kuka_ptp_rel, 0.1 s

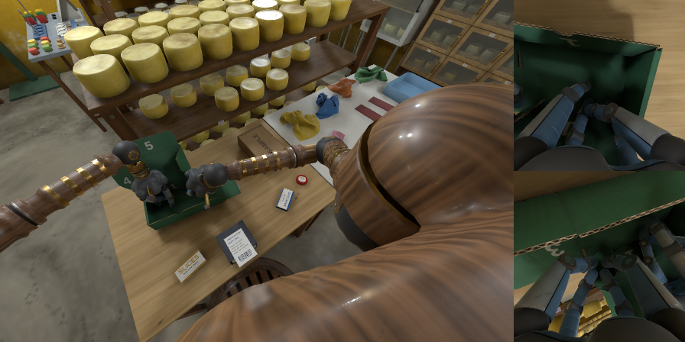R joints 53 53 -113 124 17 -71 52, 600 -26 57, 55 27 -79, 69 39 61, 13, tips 0 -18 179, 18 0 179, -1 15 178, -18 0 179. L joints 37 70 -103 94 81 -88 17, 597 131 37, -25 3 -97, -70 69 21, 0, tips 0 -25 161, 32 -5 189, 1 -30 188, -33 -3 189. Torso joints 373. Base. Camera 93 -39 814, 46 -29 -84, -53 -85 0

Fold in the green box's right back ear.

R: PTP_REL {A1 -1.14, A2 -1.01, A3 1.23, A4 -1.11, A5 -0.51, A6 -0.28, A7 0.90}
R: GRIP(16.8)
R: SET_middle({middle_x 1.2, middle_y 1.1, middle_z 0.1})
L: SET_middle({middle_x -0.3, middle_y 1.2, middle_z -0.4})
L: SET_ring({ring_x 1.3, ring_y -0.4, ring_z 0.0})
